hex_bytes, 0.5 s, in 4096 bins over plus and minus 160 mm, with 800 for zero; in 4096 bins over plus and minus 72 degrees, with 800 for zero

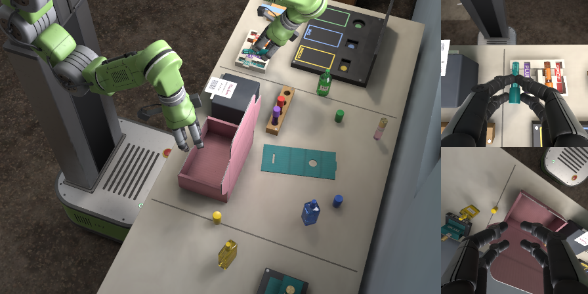R -68 1069 728, 23 97 -9, -17 13 98, 20, tips 18 -18 147, 18 18 147, -18 18 147, -18 -18 147. L 126 1202 1149, -44 88 15, 38 3 93, 0, tips 18 7 146, 18 -6 146, -18 -16 147, -18 17 147. Base. Camera 2094, 0 83 55, 100 0 0

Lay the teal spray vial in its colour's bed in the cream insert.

8028017FE800800800D768008008008008008008008008008008008007E281C8F87FC8257D3FFF800800800800800800800800800800800800800800800
